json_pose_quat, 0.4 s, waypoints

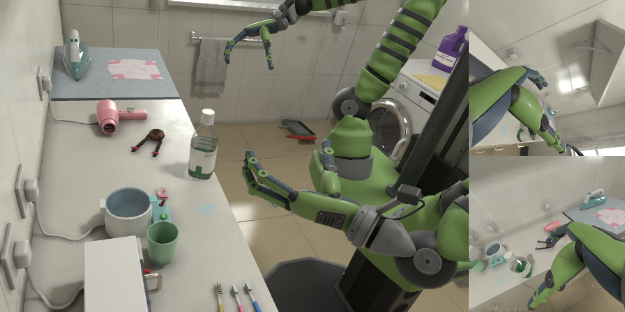R 367 -387 309, 34 56 -76, 80 -60 -8, 118, tips 15 -28 141, 23 110 144, 6 110 144. L 520 175 375, -2 -99 15, -98 4 18, 118, tips 15 27 141, 23 -110 144, 6 -110 144. Camera 822 614 704, -35 -75 -56, -94 32 15
{"right": {"position": [0.367, -0.387, 0.309], "rotation": [0.190, -0.844, -0.407, -0.293], "gripper": 0.118, "thumb": [0.015, -0.028, 0.141], "index": [0.023, 0.110, 0.144], "middle": [0.006, 0.110, 0.144]}, "left": {"position": [0.520, 0.175, 0.375], "rotation": [0.587, 0.498, -0.422, 0.480], "gripper": 0.118, "thumb": [0.015, 0.027, 0.141], "index": [0.023, -0.110, 0.144], "middle": [0.006, -0.110, 0.144]}}

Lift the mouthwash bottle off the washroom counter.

{"right": {"position": [0.500, -0.386, 0.185], "rotation": [0.208, -0.855, -0.462, -0.111]}, "left": {"position": [0.520, 0.176, 0.374], "rotation": [0.586, 0.497, -0.423, 0.480]}}
